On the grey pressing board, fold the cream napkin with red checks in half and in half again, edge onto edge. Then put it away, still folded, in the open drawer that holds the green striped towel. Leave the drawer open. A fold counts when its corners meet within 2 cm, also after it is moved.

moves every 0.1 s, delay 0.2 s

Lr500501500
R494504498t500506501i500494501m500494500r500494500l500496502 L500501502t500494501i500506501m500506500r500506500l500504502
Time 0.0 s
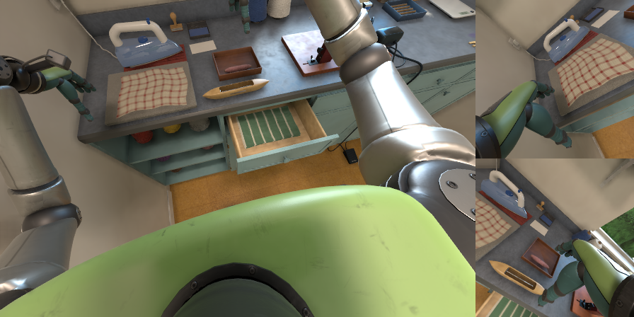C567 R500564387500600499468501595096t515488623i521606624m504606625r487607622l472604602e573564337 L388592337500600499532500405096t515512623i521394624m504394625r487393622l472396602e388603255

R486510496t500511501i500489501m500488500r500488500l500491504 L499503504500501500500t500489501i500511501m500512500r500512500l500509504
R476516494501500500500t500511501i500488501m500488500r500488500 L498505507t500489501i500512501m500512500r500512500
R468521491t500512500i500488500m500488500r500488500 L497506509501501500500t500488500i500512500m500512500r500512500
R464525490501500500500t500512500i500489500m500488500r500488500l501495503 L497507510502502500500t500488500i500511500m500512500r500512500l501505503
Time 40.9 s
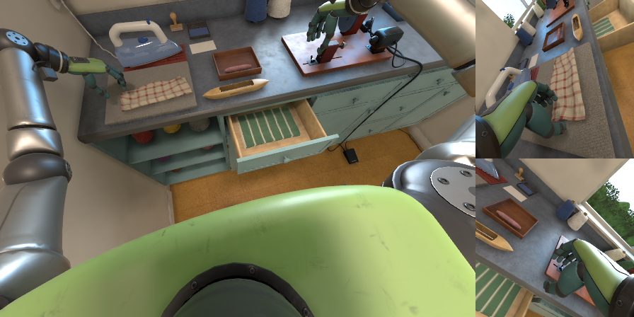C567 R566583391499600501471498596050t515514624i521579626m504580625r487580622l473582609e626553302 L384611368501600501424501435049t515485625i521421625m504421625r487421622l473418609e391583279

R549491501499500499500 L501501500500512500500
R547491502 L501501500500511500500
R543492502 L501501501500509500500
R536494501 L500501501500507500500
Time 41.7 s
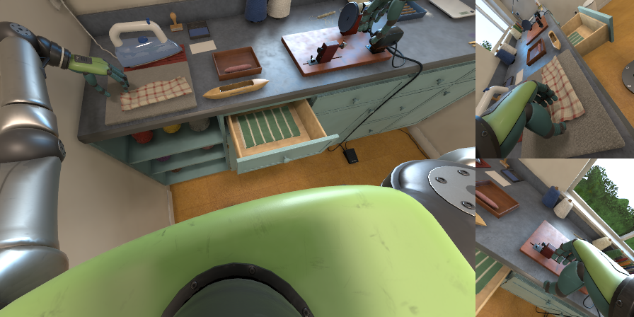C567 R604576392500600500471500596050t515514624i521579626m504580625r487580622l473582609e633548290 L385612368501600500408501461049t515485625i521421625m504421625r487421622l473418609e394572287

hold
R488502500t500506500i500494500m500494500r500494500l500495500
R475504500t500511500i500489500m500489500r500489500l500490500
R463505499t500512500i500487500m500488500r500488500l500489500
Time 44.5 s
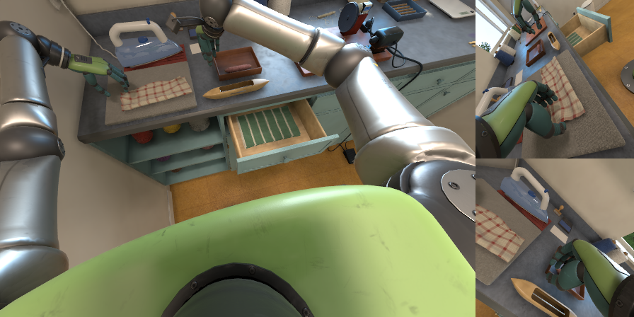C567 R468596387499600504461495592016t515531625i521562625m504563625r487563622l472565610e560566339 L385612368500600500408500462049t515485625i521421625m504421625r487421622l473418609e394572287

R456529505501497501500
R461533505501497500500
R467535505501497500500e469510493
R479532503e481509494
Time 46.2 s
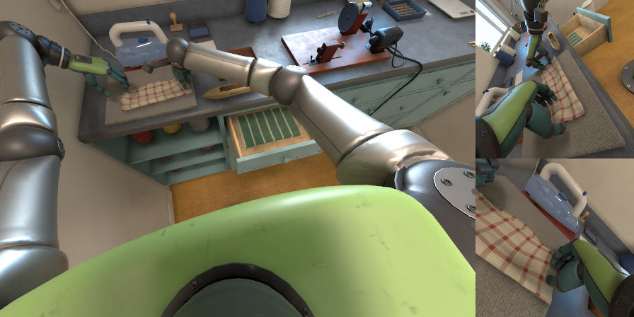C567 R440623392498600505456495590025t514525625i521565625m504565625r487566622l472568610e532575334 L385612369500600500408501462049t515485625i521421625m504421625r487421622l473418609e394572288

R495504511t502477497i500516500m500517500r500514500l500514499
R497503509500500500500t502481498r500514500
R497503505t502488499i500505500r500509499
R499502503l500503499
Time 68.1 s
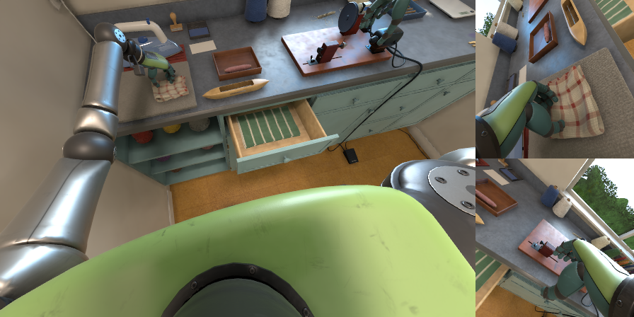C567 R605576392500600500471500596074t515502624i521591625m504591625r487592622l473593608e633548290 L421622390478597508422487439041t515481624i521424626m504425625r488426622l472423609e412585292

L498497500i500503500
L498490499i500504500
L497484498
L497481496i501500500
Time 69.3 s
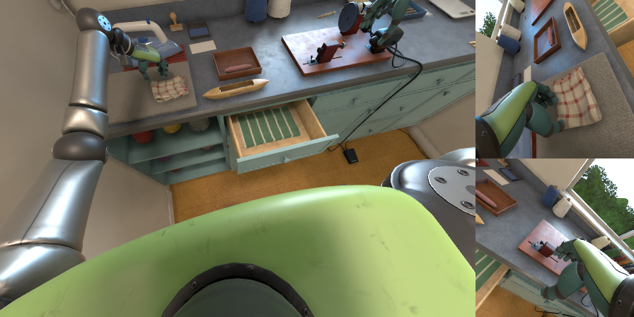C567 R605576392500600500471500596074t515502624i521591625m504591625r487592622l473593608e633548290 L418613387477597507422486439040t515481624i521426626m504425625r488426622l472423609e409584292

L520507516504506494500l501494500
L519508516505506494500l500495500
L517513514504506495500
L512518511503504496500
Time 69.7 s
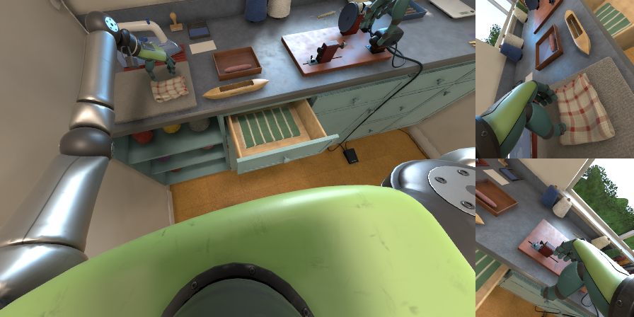C567 R605576392500600500471500596074t515502624i521591625m504591625r487592622l473593608e633548290 L426616394486598514416496445055t514488624i521418626m504418625r488417622l473416610e414582295

L507520506
L502516501
L500510500
L499504500t501501500
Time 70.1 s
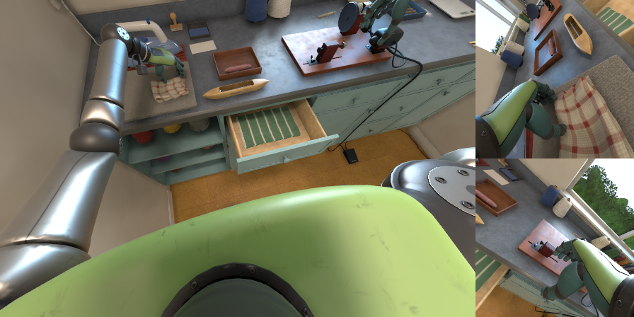C567 R605576392500600500471500596074t515502624i521591625m504591625r487592622l473593608e633548290 L430623397490598517414500448056t514489624i521418626m504418625r488417622l472414610e418582297

Li500499500
hold
Lt501497500i500503500m500503500r500503500l500502500
L498504499t501495500i500505500m500505500r500505500l500507500
L497504498m500505500l500509500
L496504498t500495500i500505500m500505500r500505500l500503500
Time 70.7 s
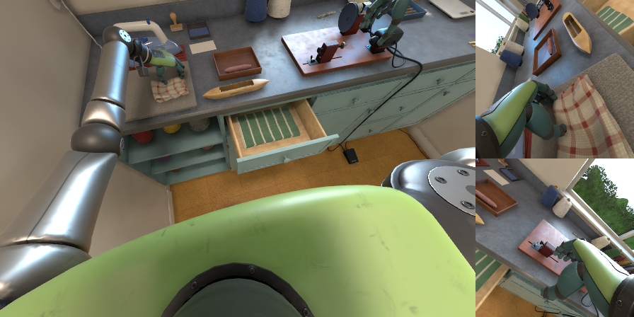C567 R605576392500600500471500596074t515502624i521591625m504591625r487592622l473593608e633548290 L430623397490598517414500448055t515489624i521418625m504419625r488418622l472416610e418582297

L496504498t500495500i500505500m500504500r500505500l500503500
L496504498t500495500i500505500m500503500
L496504497500500499500i500505500
L496504498t500499500i500501500r500502500l500502500
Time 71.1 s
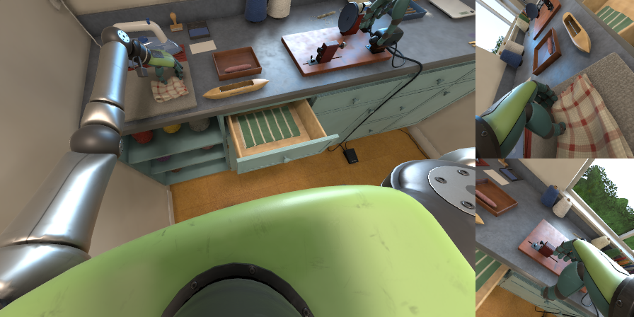C567 R605576392500600500471500596074t515502624i521591625m504591625r487592622l473593608e633548290 L429623396490598517414501448046t515484624i521422626m504425625r488425622l472423610e417583296

Lt501494499i500504499m500503499r500505500l500505500
L498504499t501489499i500507499m500505499r500505500l500505500
Lt501486498i500508499m500505499
Lt501487498i500507499m500504499r500503500l500503500
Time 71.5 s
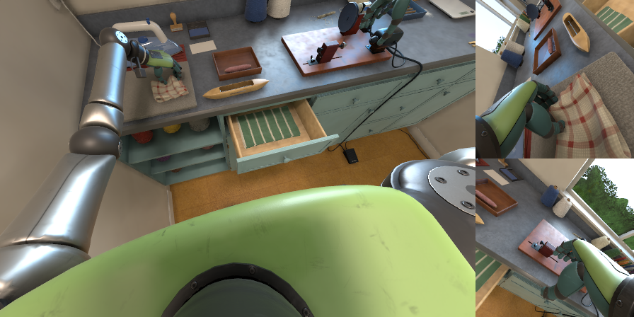C567 R605576392500600500471500596074t515502624i521591625m504591625r487592622l473593608e633548290 L428623396491598518414501448038t515480624i521426625m504428625r488430622l472427610e416583295

Lt501492499m500503500r500504500l500504500
Lt501499500r500504500l500504500
Lt500502501i500501501m500502501r500504500l500504500
Lt500503501
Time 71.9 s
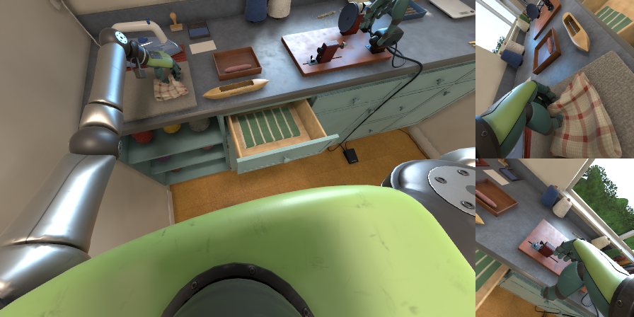C567 R605576392500600500471500596074t515502624i521591625m504591625r487592622l473593608e633548290 L428623396491598518414501448023t515470622i521432624m504433624r488434622l472432610e416583295

Lt499511502
Lt499514501
Lt499514501
Lt499514501
Lt499511501
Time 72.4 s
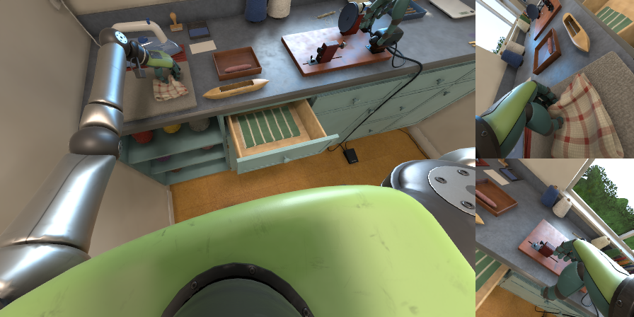C567 R605576392500600500471500596074t515502624i521591625m504591625r487592622l473593608e633548290 L428623396491598518414502448030t514478624i521433625m504434625r488436622l472434610e416583295

Lt499510500
Lt500509500
Lt500508500
hold
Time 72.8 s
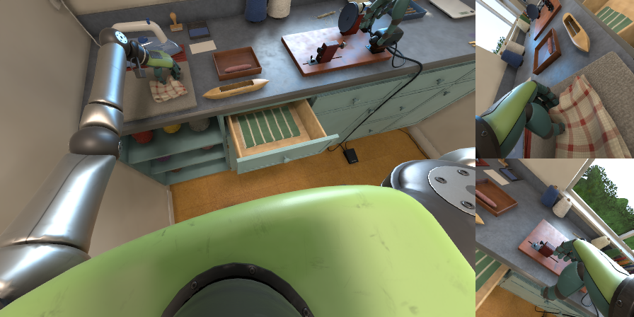C567 R605576392500600500471500596074t515502624i521591625m504591625r487592622l473593608e633548290 L428623396491598518414502448038t512486624i520433625m504434625r488436622l472434610e416583295

Lt500505500
Lt500505500
hold
Lt500504500
L499503499500500499500t500504500
L498502498502500495500
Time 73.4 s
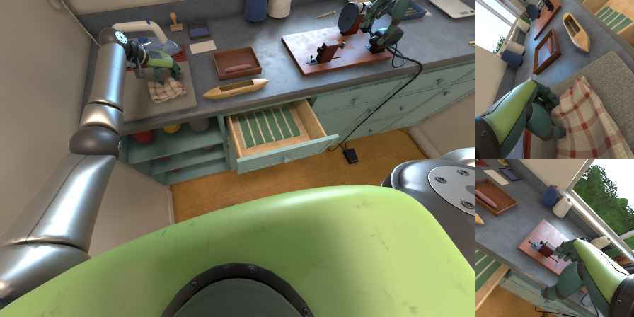C567 R605576392500600500471500596074t515502624i521591625m504591625r487592622l473593608e633548290 L428623396491598518414502448045t511494624i520433625m504434625r488436622l472434610e416583295

L497499498505500491500t500504500
L497495498504500493500
L497492499t501504500i500499500
L496486497499500501500t501504500
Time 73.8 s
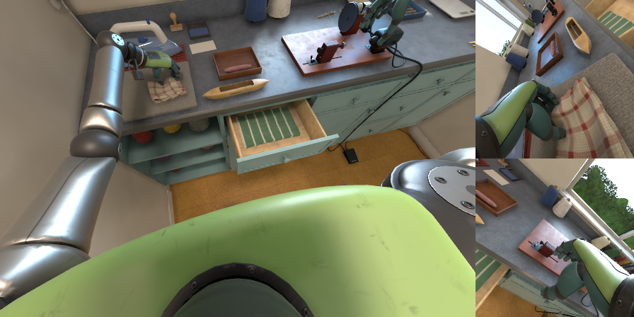C567 R605576392500600500471500596074t515502624i521591625m504591625r487592622l473593608e633548290 L428622396498598522415509449047t510496624i521432625m504434625r488436622l472434610e415586294

L493481494498501503500t500503500
L486482488494504501500t500503500
L479486483490507498500
L476488480490508497500
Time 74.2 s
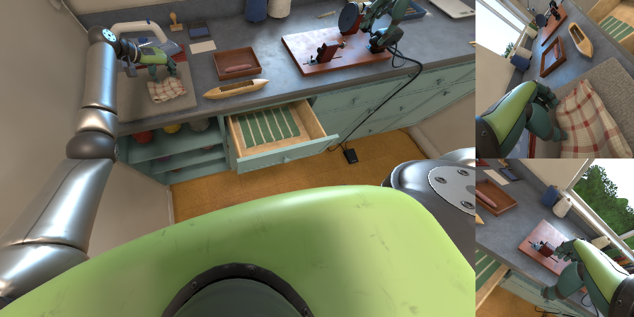C567 R605576392500600500471500596074t515502624i521591625m504591625r487592622l473593608e633548290 L426617394498598522414509449052t511500624i521431625m504434625r488436622l472434610e413585293

L477489479491507497500
L480491482492506498500
L486494487494504498500
L493496493496502499500
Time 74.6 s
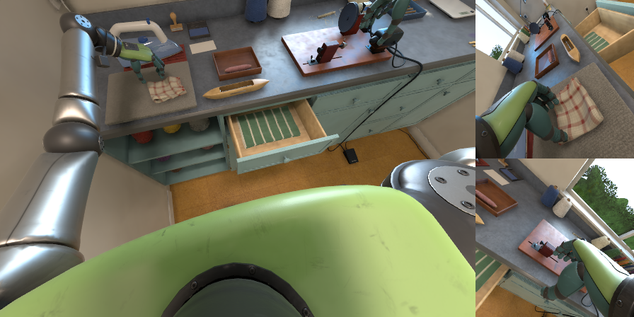C567 R605576392500600500471500596074t515502624i521591625m504591625r487592622l473593608e633548290 L415611384503600506409506458054t511502624i521431625m504434625r488436622l472434610e408576295

hold
hold
hold
L506502506503500501500t504489500i500485500m500486501r499487501l500485500
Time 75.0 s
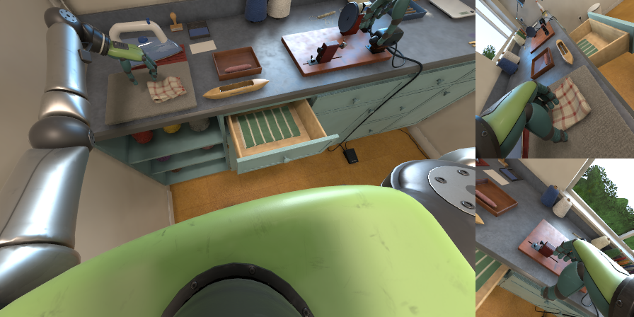C567 R605576392500600500471500596074t515502624i521591625m504591625r487592622l473593608e633548290 L413610382505600502408505461054t511502624i521431625m504434625r488436622l472434610e407574295

L513504513505499503500t504495500i500478500m500480501r500473500l499477500
L520506519508497504500t503501500i500476500m500474500r500474500l499476498
L524506523510496505500l501483496
L524511523509497505500m500490499r500491499
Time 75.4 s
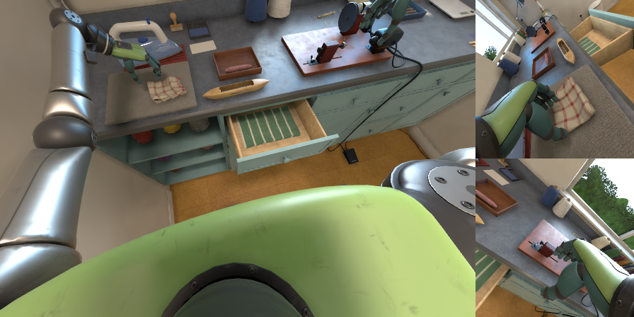C567 R605576392500600500471500596074t515502624i521591625m504591625r487592622l473593608e633548290 L415611384503600505408505460059t514495625i521419626m504423626r487424623l471421611e409575296

L525515522507498504500l501495498
L518520516504498502500r500496500
L511523509502499501500
L505520503
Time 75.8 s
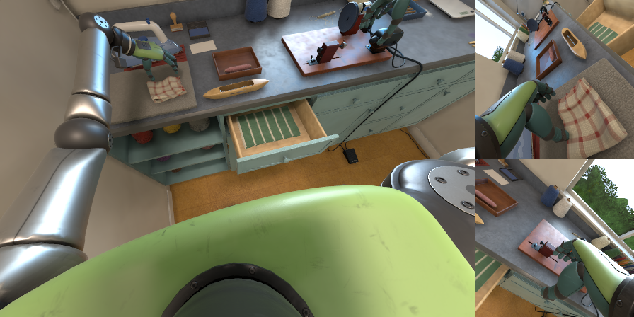C567 R605576392500600500471500596074t515502624i521591625m504591625r487592622l473593608e633548290 L427616396495598518410504456081t515501625i521405626m504405625r488405621l472404607e416578298

L502514501
L500507500
hold
Lt501499500
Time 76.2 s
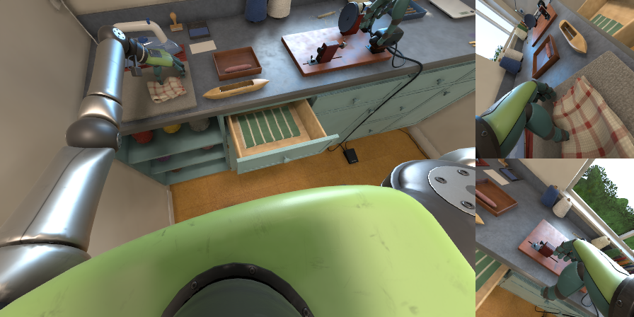C567 R605576392500600500471500596074t515502624i521591625m504591625r487592622l473593608e633548290 L429623397494598519410503456082t514502624i521405626m504405625r488404622l472404606e418579298

hold
Lt501497500i500502500m500503500r500502500l500502501
L498504499t500491500i500508500m500509500r500508500l500507503
Lt500487500i500511500m500512500r500511500l500511503
L497503498t500487500i500511500m500506500r500511500l500510502
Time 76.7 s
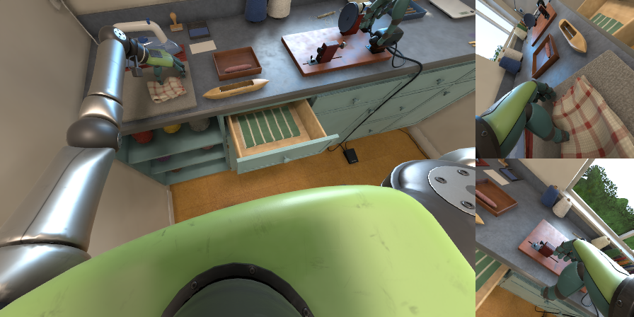C567 R605576392500600500471500596074t515502624i521591625m504591625r487592622l473593608e633548290 L429623397494598519410503456081t515502624i521406626m504406625r488405622l472405607e418579298

L497503498t501492501i500501500m500501500r500506500l500504500
Lt501497501i501500500m500502500r500501500
L498503499t501494500i500502500m500503500r500501500l500500499
L497503498t501495500l500501500
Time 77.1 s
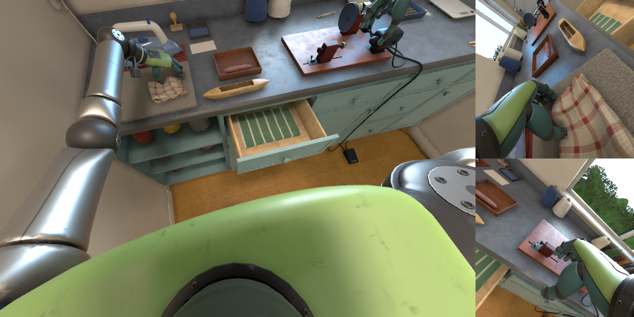C567 R605576392500600500471500596074t515502624i521591625m504591625r487592622l473593608e633548290 L427623397494598519410503456064t514494624i521415626m504414625r488416622l472415609e418579298

L496503498m500502500
L496503498t501496500r500504500l500504500
L496503498500500498500t502491500i500504500m500503500r500507500l500506500
Lt502486499i500508499m500505499l500506500
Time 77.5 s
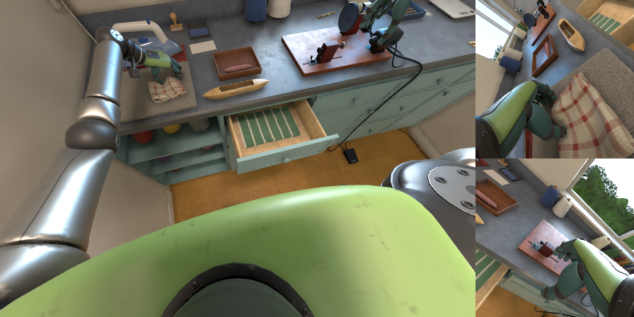C567 R605576392500600500471500596074t515502624i521591625m504591625r487592622l473593608e633548290 L426623396494598519410503456058t514491624i521418626m504418625r488417622l472416609e417580297

Lr500505500l500504500
Lt501491500m500504500r500504500l500504500
Lt501495500m500504500r500505500l500505500
Lt501498500
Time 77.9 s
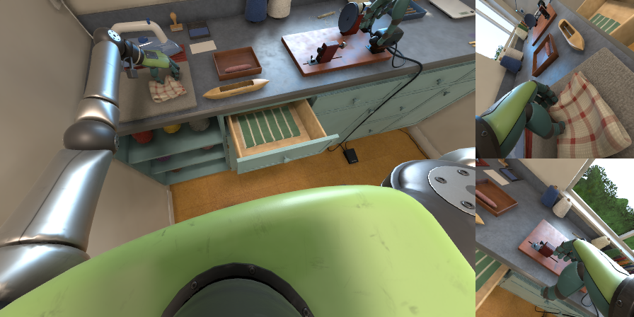C567 R605576392500600500471500596074t515502624i521591625m504591625r487592622l473593608e633548290 L425623396495598519410504456043t514482624i521426625m504423624r488425622l472423609e416580297

Lm500502500r500504500l500503500
Lt501499500l501502500
Lt500509501
Lt500504502
Lt499509501
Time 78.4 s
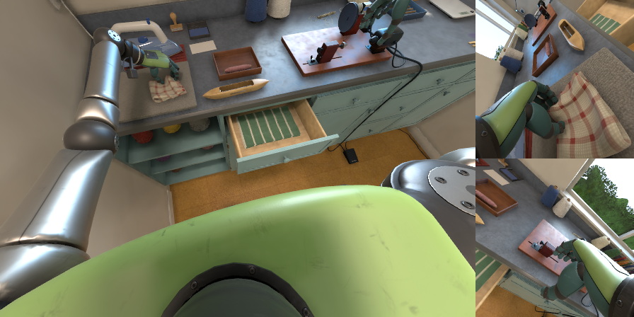C567 R605576392500600500471500596074t515502624i521591625m504591625r487592622l473593608e633548290 L425623396495598519410504456042t514483624i521426625m504426625r488430622l472428609e416580297

Lt499510500
Lt499512500
Lt499511500
L498504499t499510500
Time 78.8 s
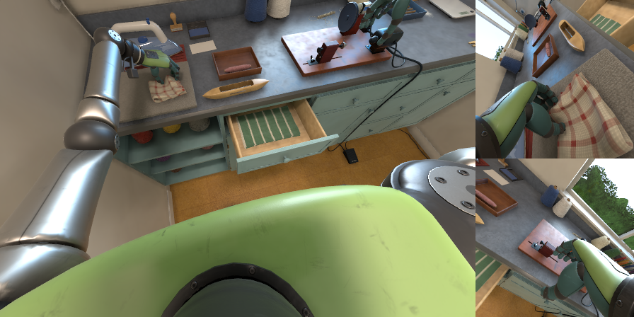C567 R605576392500600500471500596074t515502624i521591625m504591625r487592622l473593608e633548290 L426623396495598519410504456047t513488625i521426625m504426625r488430622l473428609e417580297

L498504499500500500500t500510500
Lt500510499
Lt500511499
Lt500511498
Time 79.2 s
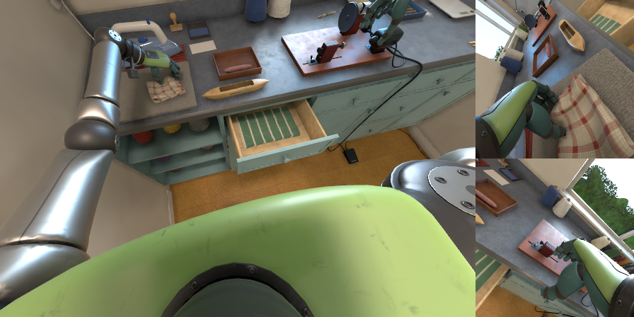C567 R605576392500600500471500596074t515502624i521591625m504591625r487592622l473593608e633548290 L426623396495598520410504456053t511494625i521426625m504426625r488430622l473428609e417580297

hold
Lt500510498
L498503499
hold
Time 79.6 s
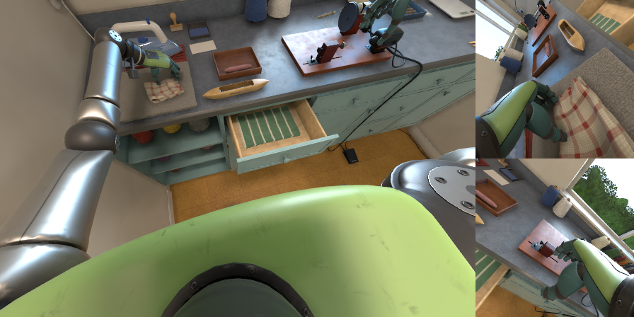C567 R605576392500600500471500596074t515502624i521591625m504591625r487592622l473593608e633548290 L426623396494598520410504456061t510502624i521426625m504426625r488430622l473428609e417580297

Lt501507499i500500501
Lt501507498
hold
hold
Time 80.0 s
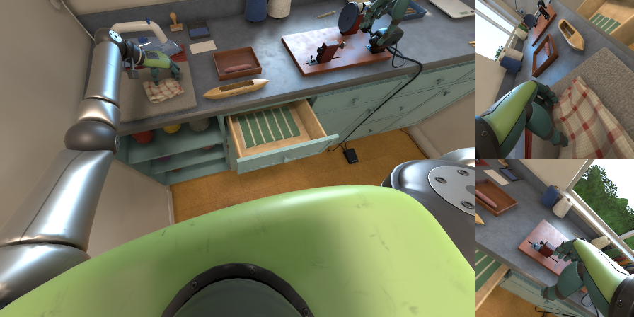C567 R605576392500600500471500596074t515502624i521591625m504591625r487592622l473593608e633548290 L426623396495598520410504456069t509510623i521427625m504426625r488430622l473428609e417580297

Lt501503499
Lt500503499
L500499499
L500496499
L499492500
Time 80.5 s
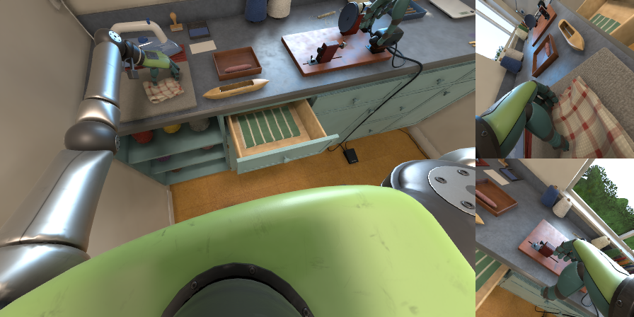C567 R605576392500600500471500596074t515502624i521591625m504591625r487592622l473593608e633548290 L426623396495598520410504456073t509515621i521426626m504426625r488430622l473428609e416580297

L499488500
L496483497t500501500
L492480494499500499500
L482481487495499497500t500501500
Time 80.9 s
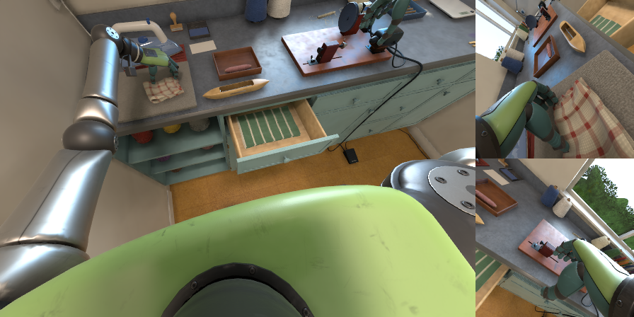C567 R605576392500600500471500596074t515502624i521591625m504591625r487592622l473593608e633548290 L425620396495598519410504456075t509516621i521426626m504426625r488430622l473428609e415580296

L473486480492499495500
L469490477491499495500
L470492479491499495500
L477493484493499496500
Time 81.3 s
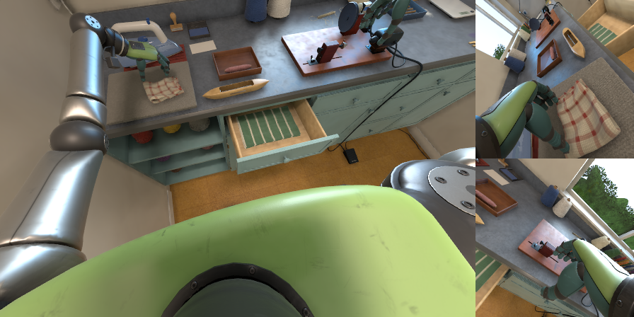C567 R605576392500600500471500596074t515502624i521591625m504591625r487592622l473593608e633548290 L417612389500599512411505455076t509517620i521426626m504426625r488430622l473428609e409578294

L484495488495499498500
L491498493497500499500
hold
hold
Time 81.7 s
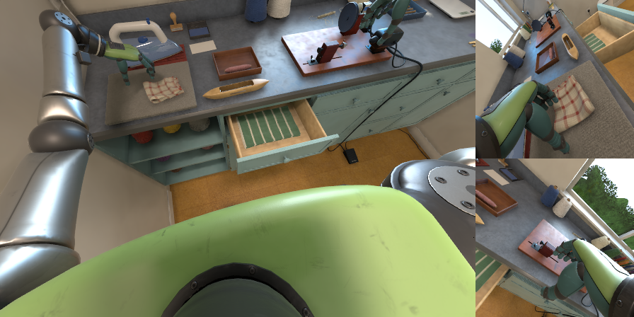C567 R605576392500600500471500596074t515502624i521591625m504591625r487592622l473593608e633548290 L408610382504600503412505453077t509518620i521426626m504426625r488430622l473428609e405575293

hold
L501507500t506487504i500494500m500495501r500490500l500490500
L502514500500501500500t506481504
L503519499500502500500t505479503
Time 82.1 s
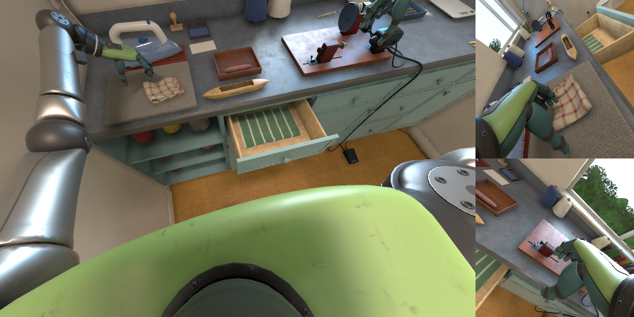C567 R605576392500600500471500596074t515502624i521591625m504591625r487592622l473593608e633548290 L408610382504600502412505453076t509517620i521426626m504426625r488430622l473428609e405575294

L503521499500502500500t502485501m500498500
L502521499t501488500
L501518500t500499500i500501500
L500514500t500495500i500504499m500502499
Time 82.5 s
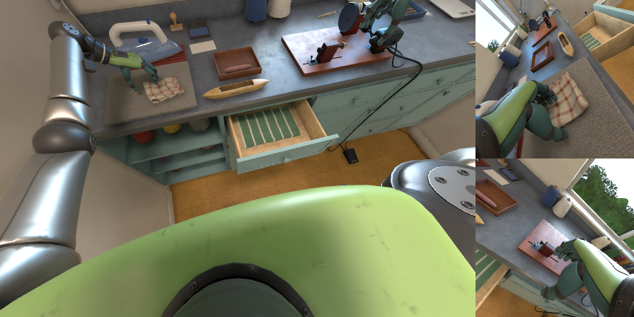C567 R605576392500600500471500596074t515502624i521591625m504591625r487592622l473593608e633548290 L409618381505600502411505455059t515495624i521421626m504421626r488421622l473419609e407577293

L500510500t500496500i501500500m500500499
L500505500t500495500i500499500m500499500
Lt500497500i500501500m500500501r500502500l500502500
L500503500t500492499i500505499m500502500r500507500l500507500
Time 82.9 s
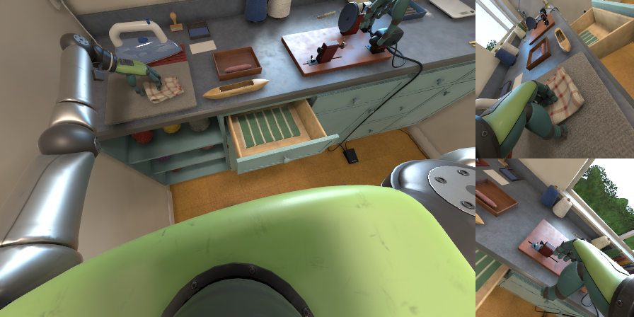C567 R605576392500600500471500596074t515502624i521591625m504591625r487592622l473593608e633548290 L409623381505600502411505455054t515491624i521423625m504422625r488421622l473419609e407578293

Lt500486499i500507499m500504499
Lt500484498i500508499m500505499r500505500l500505500
Lt500499501i500495501m500498501r500494500l500494500
Ll500494500
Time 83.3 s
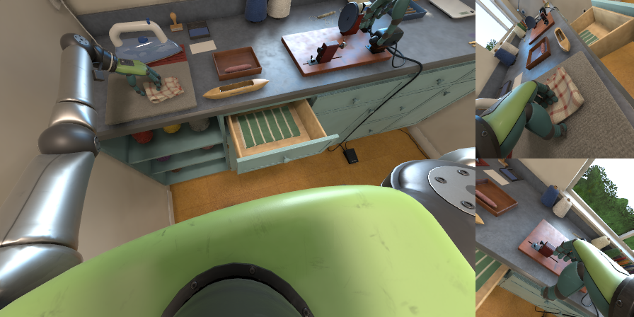C567 R605576392500600500471500596074t515502624i521591625m504591625r487592622l473593608e633548290 L409623381504600502411505455047t515486624i521426625m504422625r488426622l473424609e407578294

Lt499508501i500491501l500494500
Lt499508501i500494500m500497500
Lt499508501i500498500
Lt499508501i500501500
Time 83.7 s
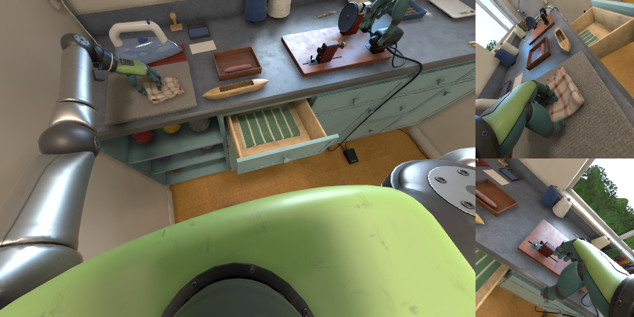C567 R605576392500600500471500596074t515502624i521591625m504591625r487592622l473593608e633548290 L409623382504600502411505455044t515481624i521422626m504421626r488421622l473419609e407578294

L499503499498500503500t500508500
L500504500496500508500m500501500
L501503500497500507500
Lt500498500
